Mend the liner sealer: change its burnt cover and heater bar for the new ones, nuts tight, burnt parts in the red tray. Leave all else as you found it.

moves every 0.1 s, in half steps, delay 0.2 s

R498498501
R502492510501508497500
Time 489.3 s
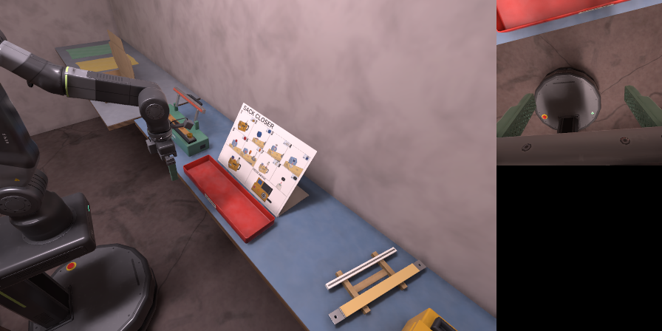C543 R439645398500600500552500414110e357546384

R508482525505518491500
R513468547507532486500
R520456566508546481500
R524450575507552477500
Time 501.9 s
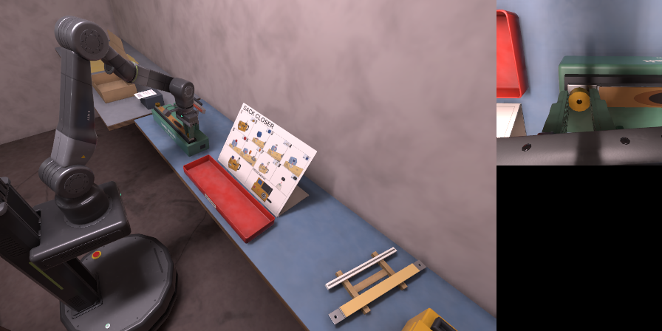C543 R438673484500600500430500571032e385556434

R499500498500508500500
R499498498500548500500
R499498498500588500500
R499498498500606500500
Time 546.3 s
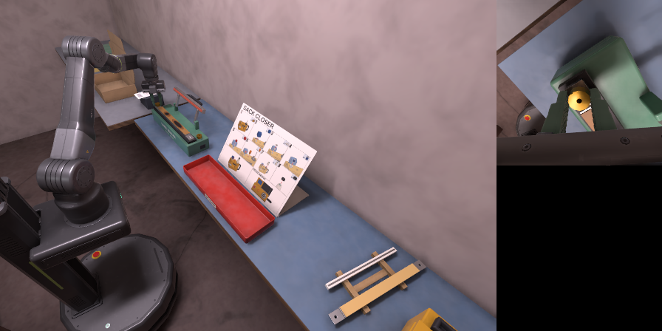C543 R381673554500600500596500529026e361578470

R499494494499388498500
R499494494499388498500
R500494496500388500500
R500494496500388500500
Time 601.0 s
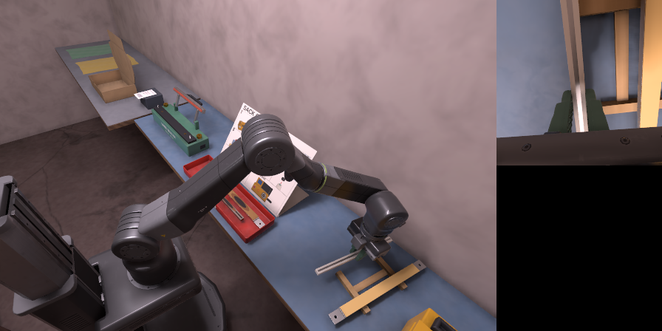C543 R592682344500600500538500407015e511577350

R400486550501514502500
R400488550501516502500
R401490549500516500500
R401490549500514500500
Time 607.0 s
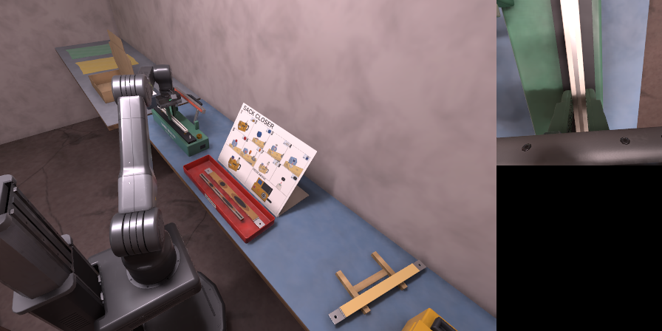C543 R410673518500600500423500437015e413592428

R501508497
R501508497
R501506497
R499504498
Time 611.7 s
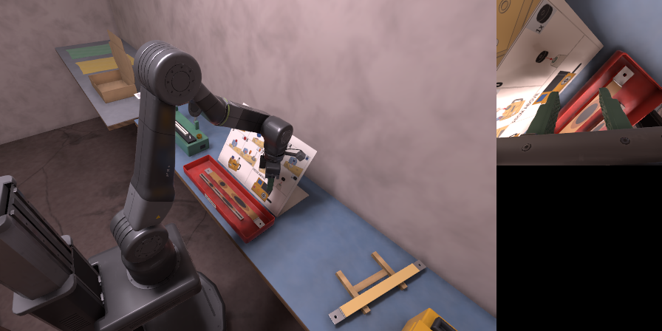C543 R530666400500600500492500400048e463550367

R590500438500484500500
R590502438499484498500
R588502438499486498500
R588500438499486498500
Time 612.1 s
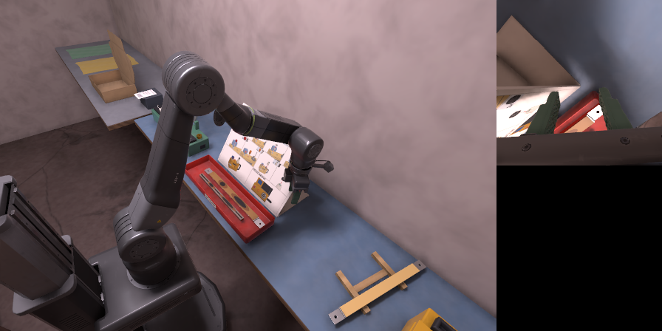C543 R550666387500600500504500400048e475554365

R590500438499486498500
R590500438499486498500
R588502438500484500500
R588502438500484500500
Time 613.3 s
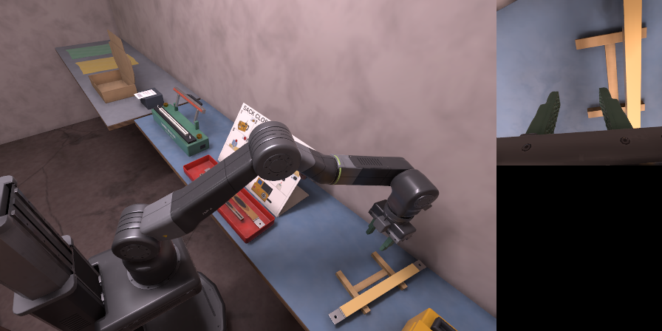C543 R609668346499600500537500407048e517585351

R538498473501494497500
R515498489
hold
hold
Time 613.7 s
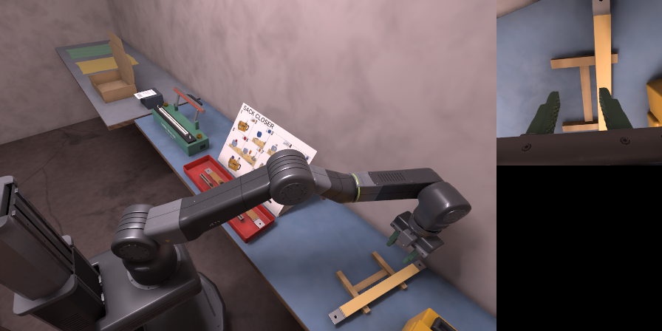C543 R620668338500600501543501410048e528600347

hold
R498498501
R497500499
R492510488
R484522475
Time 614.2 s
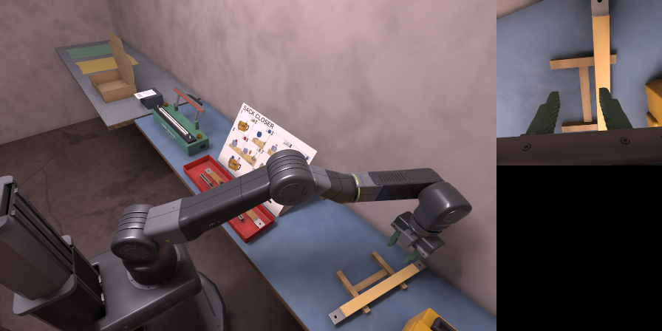C543 R620668338500600500543500410048e528600347

R477538460500498500500
R470550450
R468560447
R472562449
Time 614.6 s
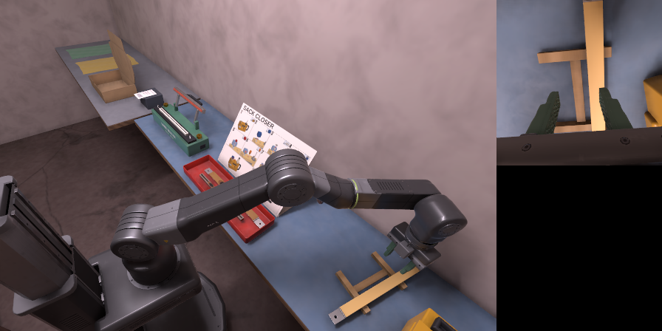C543 R617675331500600501543500410048e527598344

R478562464
R486556480
R492542493
R496528497
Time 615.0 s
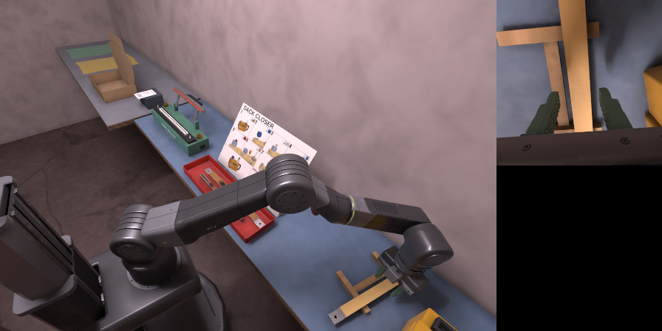C543 R612689322500600501543501410048e526597339

R498512501
hold
R498496501
hold
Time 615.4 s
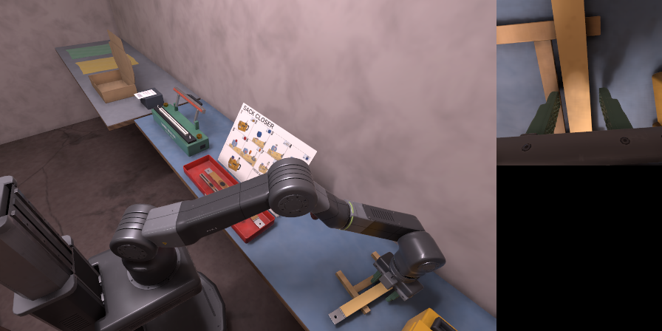C543 R611694321500600500543500410048e527599338

hold
hold
R496498502
R495498503
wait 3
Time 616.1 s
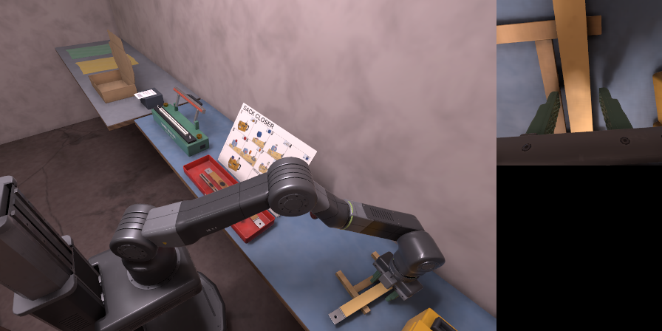C543 R611694321500600500543500410048e527599338

R498498501498500501460
R498498501498500501460
R498498501500500500460
R498496501
R498496501500500500471
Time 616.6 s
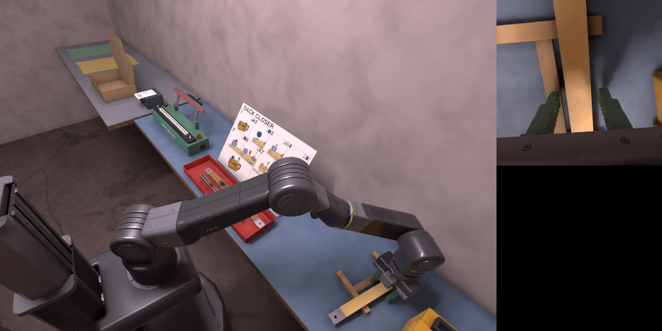C543 R611694321500600500543500410040e527599339

hold
R496488502
R496472500
R482456504499496498500
R460446508500488500500
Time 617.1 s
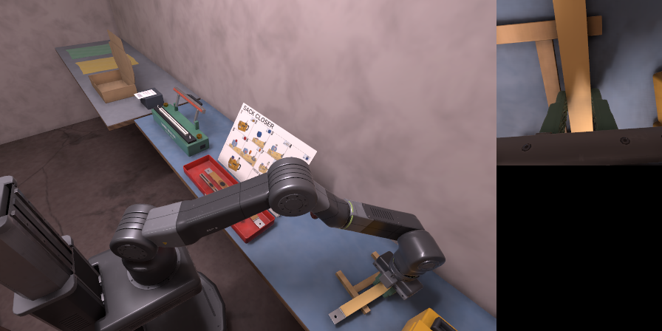C543 R611694322500600500543500410027e527599339

R436442515500480500500
R418444519500474500500
R404448521500470500500
R398452522501468502500
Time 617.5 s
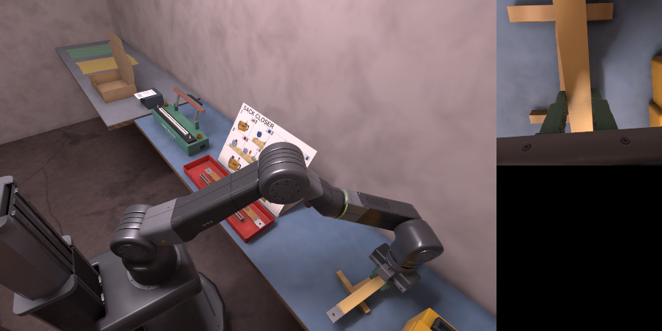C543 R603684323500600500551500414027e520587340

R398456524501468502500
R398460524500468500500
R399460526500468500500
R397462526501468502500
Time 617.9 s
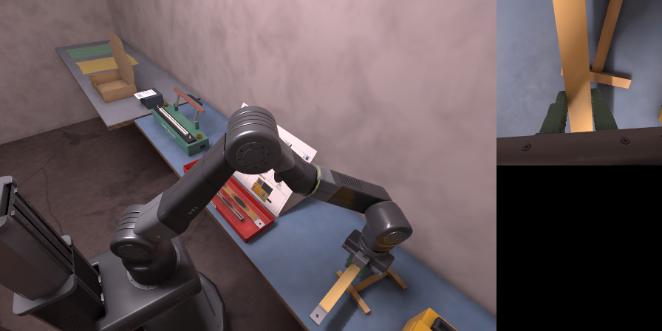C543 R582674328500600500570500428027e503569342

R398464528499468503500
R398464533498468501500
R400466536500468500500
R400470541501470502500
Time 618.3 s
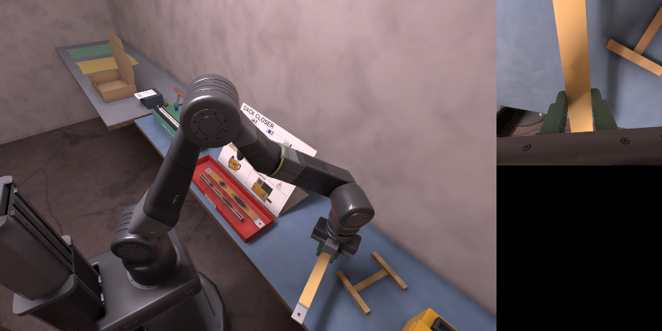C543 R560666334500600500585500448027e484556344

R404474550501470502500
R409480561500470500500
R415486569500472500500
R421490575501474502500
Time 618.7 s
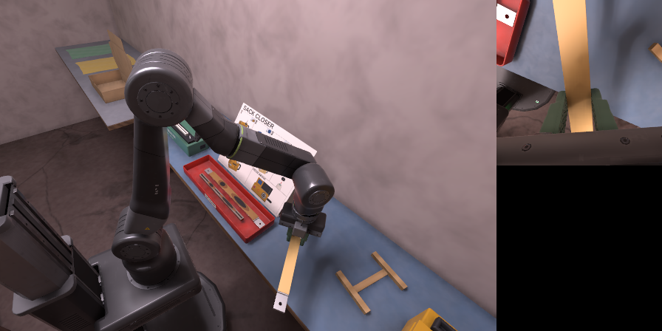C543 R539660343500600500595500470027e464547345

R426494582501476502500
R430498586501478502500
R434502589503478501500
R437502592502478499500
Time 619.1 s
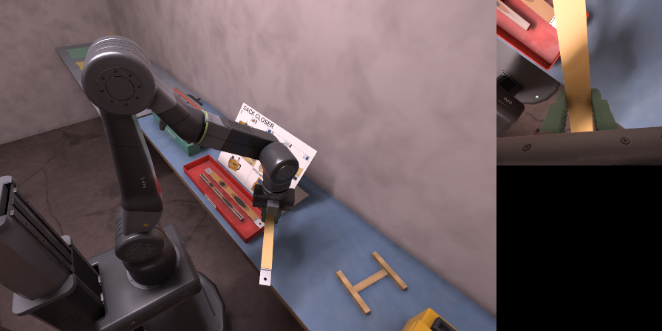C543 R522658359500600499599500490027e448544346

R440502593500480500500
R440504593501480502500
R441506594503480501500
R441506594503480501500
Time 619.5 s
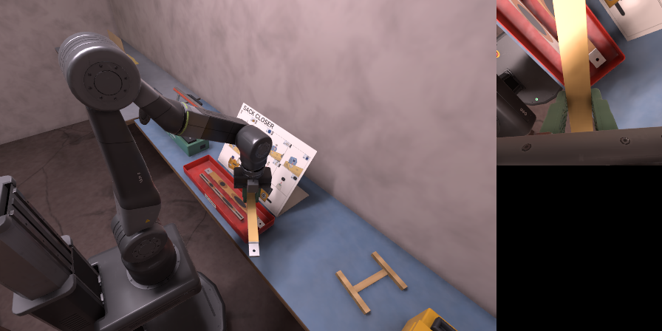C543 R508658379501600499600499506027e442543347

R441506594501482502500
R442506596501482502500
R442506596501482502500
R442506596502480499500
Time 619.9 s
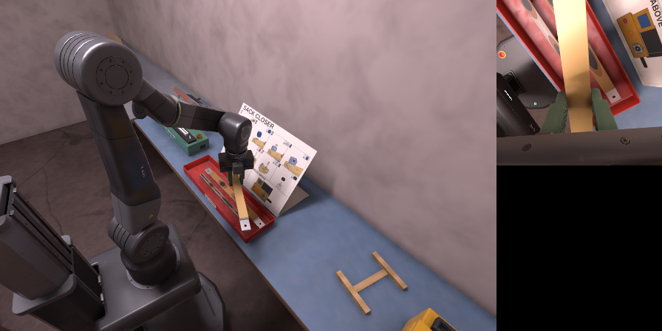C543 R495660399500600500598500521027e441543351

R442506596502480499500
R442506596501482502500
R443506595501482502500
R443506595501482502500
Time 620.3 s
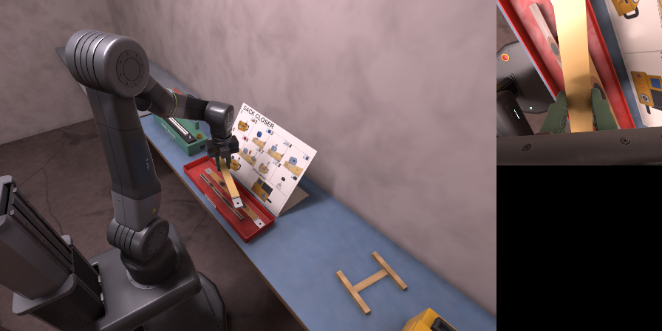C543 R482662419501600500593499536027e440545360

R442506596503482501500
R442506596503482501500
R443506595500482500500
R443506595500482500500
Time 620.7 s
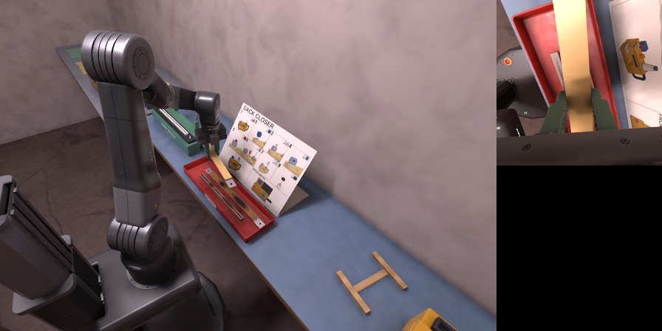C543 R469663439500600500587500549027e439548373

R449506584501484502500
R462504560503488501500
R477502535503492501500
R490498516
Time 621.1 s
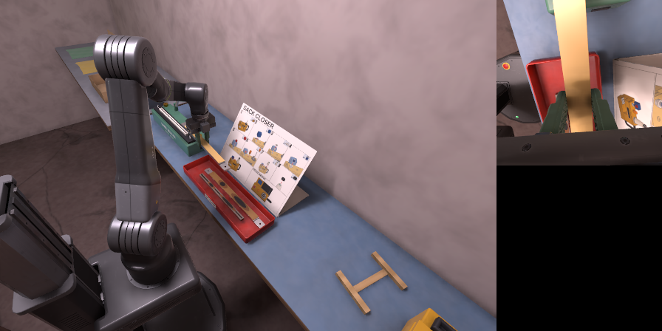C543 R457665459500600499580500560027e436553387

R499498503
hold
hold
hold
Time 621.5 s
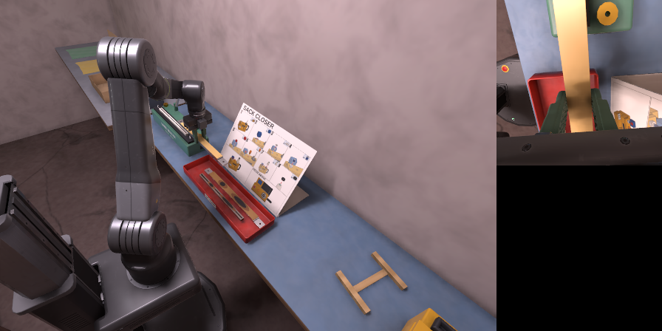C543 R454665465500600500578500563027e435555390

hold
R503498496
hold
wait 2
B500503500
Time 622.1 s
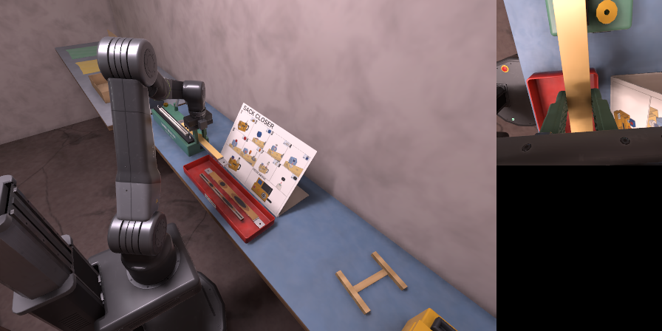C543 R454666464500600500578500563027e435555390

B498511500
R499498498 B497523500
B495536501
B494546501
B492554501
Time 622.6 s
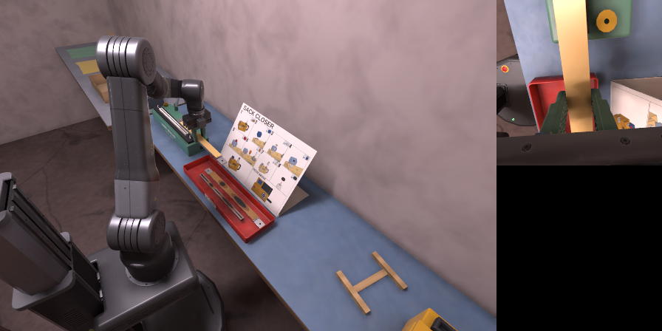C543 R452665467499600501578500563027e432555394

B492559501
B492562501
B492563501
B491562501
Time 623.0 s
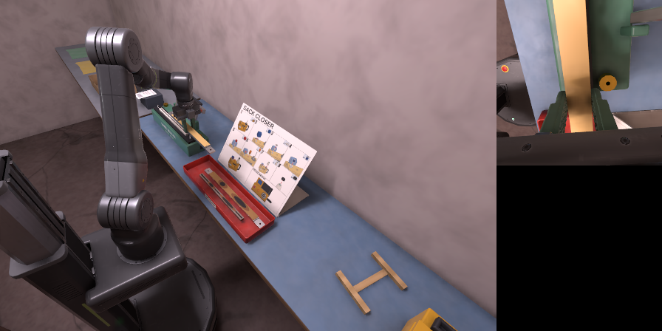C543 R437666486500600500578500563027e417555412

B492558501
B493551501
R503496496500500500500 B494542501
B495532500
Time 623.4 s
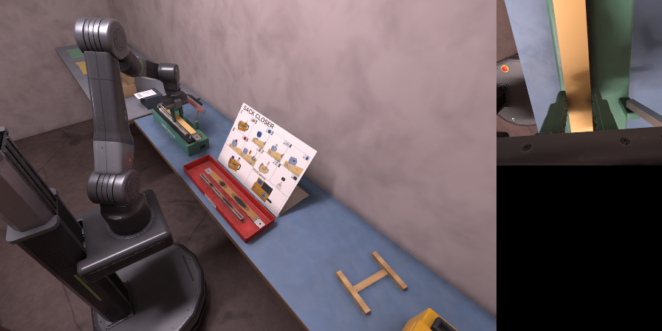C543 R419666507500600500577500563027e400555433

B497521500
R501498497 B499509500
hold
hold
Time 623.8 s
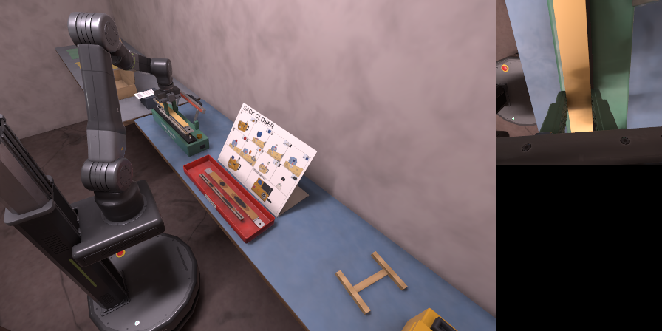C543 R409665519500600500577500563027e390555444

hold
hold
hold
hold
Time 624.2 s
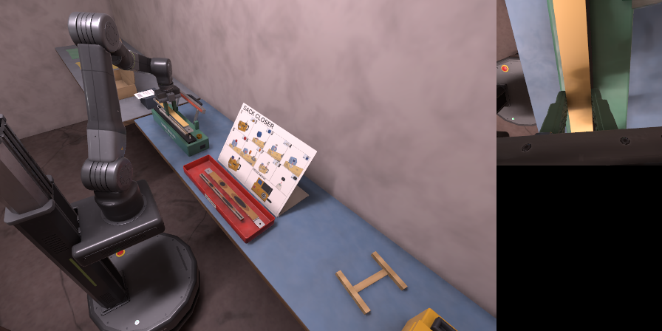C543 R410665519500600500577500563027e390555445

R501508497
R501518497
R503520496
R503518496
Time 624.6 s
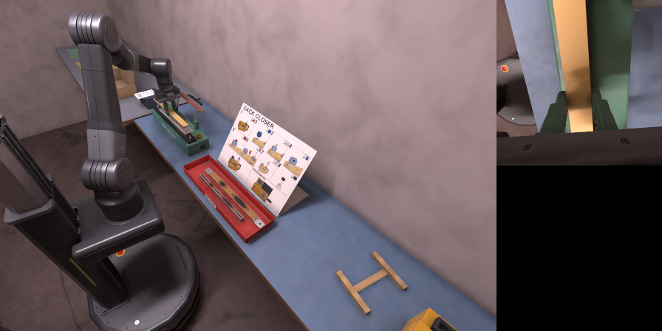C543 R409666519500600500577500563027e390555445

R500516496
R498512496
R499510498
R502508499
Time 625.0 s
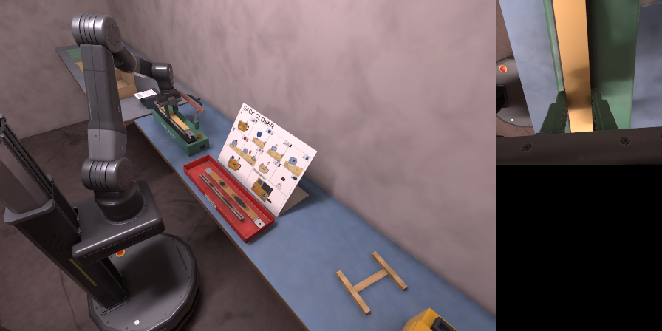C543 R410671519500600500577500563027e390556447

R501508497
R499508498
R499506498
hold
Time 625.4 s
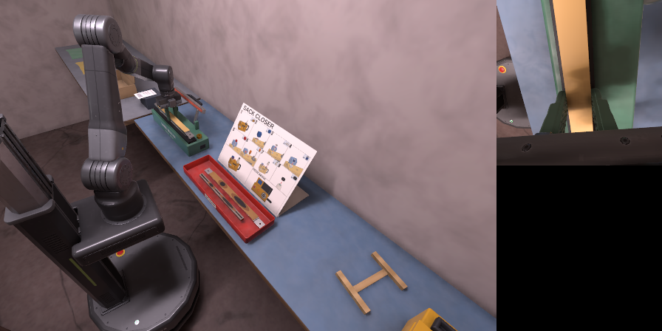C543 R410673519500600500577500563027e390557449

hold
hold
hold
R501502497
R501508497
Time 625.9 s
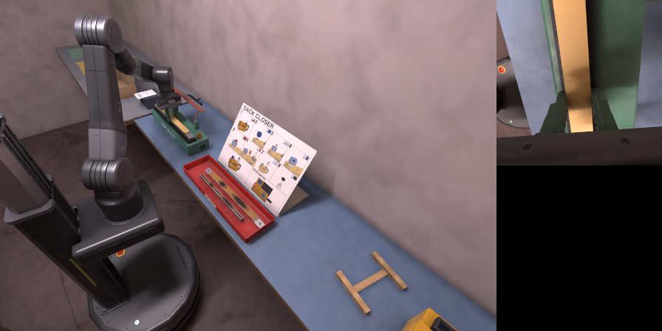C543 R410675519500600500577500563027e390557449

R499510498
R499508498500500500512
hold
R501500497
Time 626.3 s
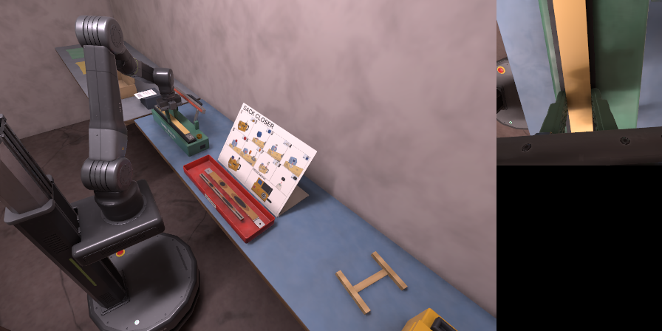C543 R410677519500600500577500563027e391558450

hold
hold
hold
R499494498500500500497
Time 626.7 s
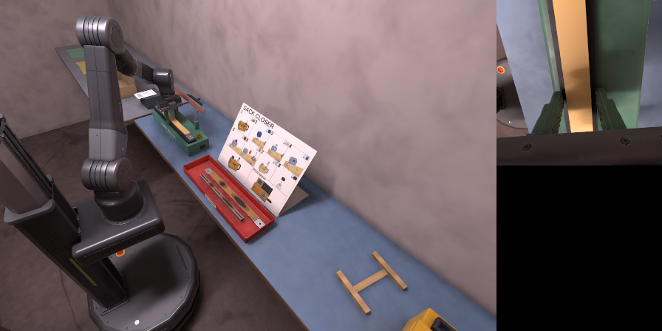C543 R410677519500600500577500563039e391558451

R499476498
R504458494500496500500
R522446481500476500500
R544448466500454500500
R565462451500432500500
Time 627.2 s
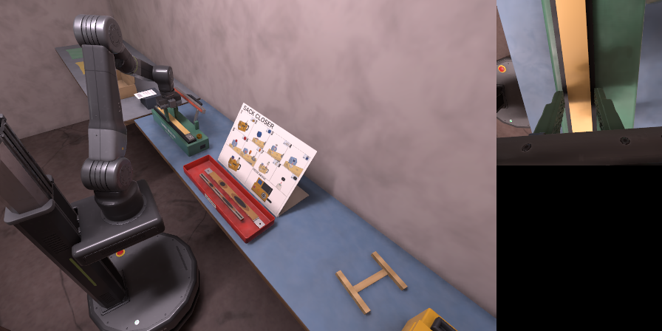C543 R410672519500600500577500564036e391557448

R580480440500416500500
R586492435500410500500
R586500433500408500500
R586506433500406500500
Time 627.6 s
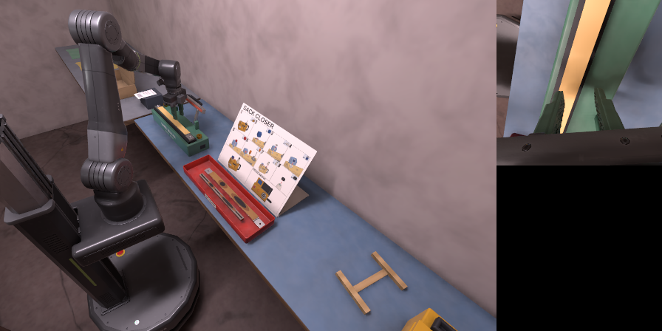C543 R423664509500600500538500592036e395552439

R583510436500410500500
R566510449499428498500
R546506463501448497500
R524502480501472497500
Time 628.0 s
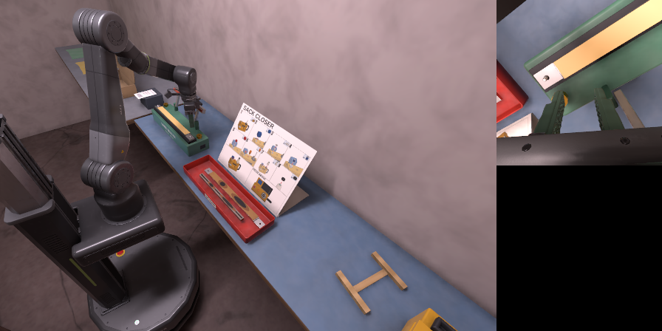C543 R442665495499600500471500596036e402550433

R506500493500492500500
hold
hold
R500512496
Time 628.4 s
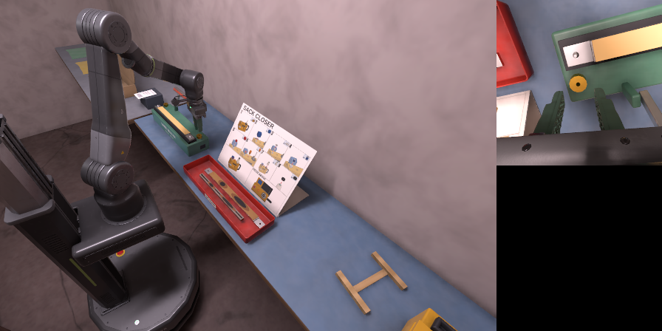C543 R448667490500600500449500586036e405550432

R500528496
R500540496
R501542497
R499534498
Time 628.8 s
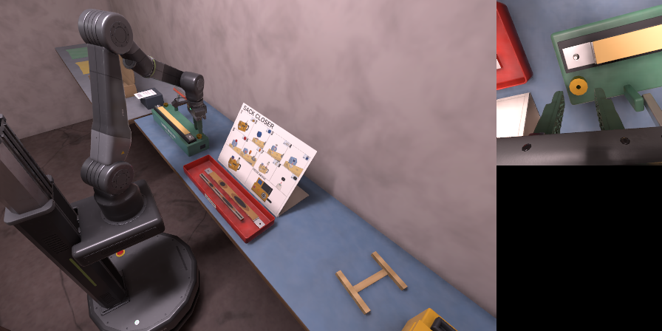C543 R448670490500600500449500586036e405551433

R499524498
R499512498
hold
hold
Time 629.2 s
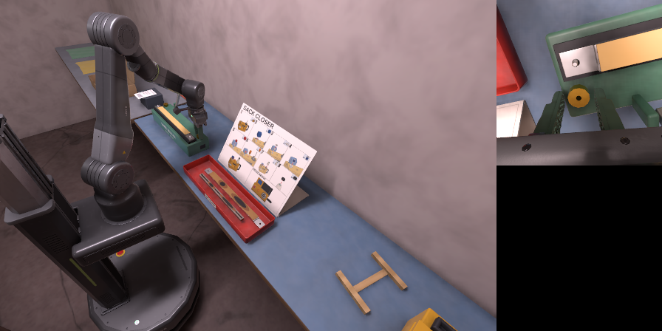C543 R448677490500600500449500586036e407553438

R499498498500500500463
hold
hold
hold
hold
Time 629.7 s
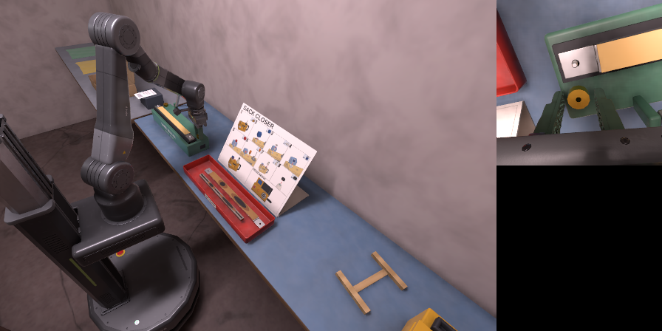C543 R448678490500600500449500586035e408554438

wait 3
R498476496500498500500
R495456494500492500500
R478450486502468499500
R462458476500446500500
